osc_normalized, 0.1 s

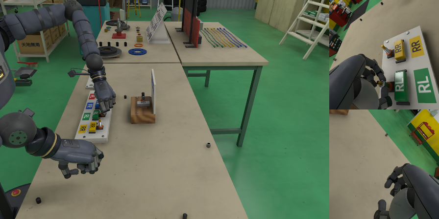R 399 -419 124, 6 1 -100, 96 26 6, 15, tips 17 26 106, 17 68 108, 7 44 74, -10 40 66, -21 39 59. L 456 5 39, 2 -4 -100, -27 96 -5, 3, tips 17 -33 107, 20 -58 108, 7 -44 66, -10 -40 59, -21 -40 53. Base. Camera 475 -926 621, 22 82 -52, 97 -24 3

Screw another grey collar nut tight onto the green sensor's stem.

[0.000, 0.000, 0.000, 0.000, 0.000, 0.000, 0.70, 0.000, 0.000, 0.000, 0.000, 0.000, 0.000, 0.000, 0.000, 0.000, 0.000, 0.000, 0.000, 0.000, 0.000, 0.000, 0.002, -0.001, 0.001, 0.002, -0.005, -0.104, 1.00, 0.000, 0.000, 0.000, 0.000, 0.000, 0.000, 0.000, 0.000, 0.000, 0.000, 0.000, 0.000, 0.000, 0.000, 0.000, 0.000, 0.000, 0.000]
